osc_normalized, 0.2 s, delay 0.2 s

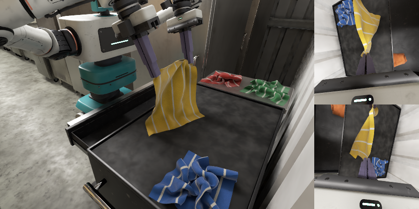R 472 -154 1189, 34 17 -93, 94 0 34, 2. L 472 60 1172, 35 -17 -92, -94 0 -35, 3. Base. Camera 780 -538 1382, -52 67 -53, 79 61 0

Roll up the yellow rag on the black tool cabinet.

[0.104, 0.075, 0.107, -0.003, -0.117, 0.012, 1.00, 0.107, 0.080, 0.136, 0.012, -0.114, -0.002, 1.00, 0.000, 0.000, 0.000]
